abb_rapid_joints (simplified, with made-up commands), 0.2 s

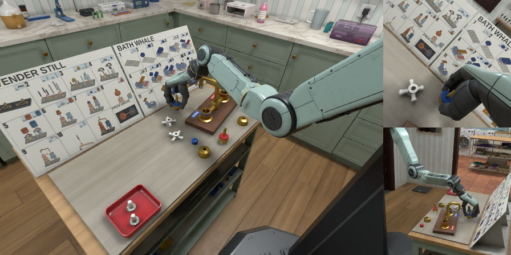R joints 75 29 70 19 -67 -33, 333 -625 51, 0 0 -100, 71 -70 0, 28, tips 19 32 149, 31 79 150, 8 78 149, -13 48 73. Torso joints 631. Base. Camera 466 115 561, -20 -73 -65, -97 23 4
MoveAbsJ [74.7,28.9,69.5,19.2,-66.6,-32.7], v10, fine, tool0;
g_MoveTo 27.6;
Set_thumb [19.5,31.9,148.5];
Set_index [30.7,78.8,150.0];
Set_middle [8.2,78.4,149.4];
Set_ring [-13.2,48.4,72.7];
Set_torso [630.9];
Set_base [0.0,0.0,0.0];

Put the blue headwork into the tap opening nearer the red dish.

MoveAbsJ [76.5,30.2,73.6,23.8,-75.3,-40.6], v200, fine, tool0;
g_MoveTo 12.8;
Set_thumb [20.7,50.4,143.6];
Set_index [29.0,68.1,147.2];
Set_middle [7.9,68.8,145.8];
Set_ring [-13.2,49.4,69.7];
Set_base [0.1,0.0,0.0];
